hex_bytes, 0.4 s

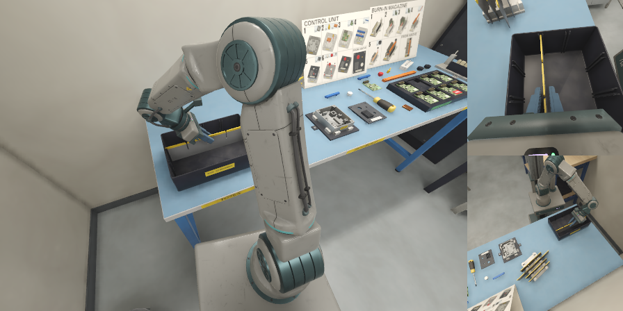R -88 494 474, 56 80 23, 38 0 -92, 16. Camera 563, 0 78 62, 100 0 0

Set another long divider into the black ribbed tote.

A637B760C81980C7DADBD
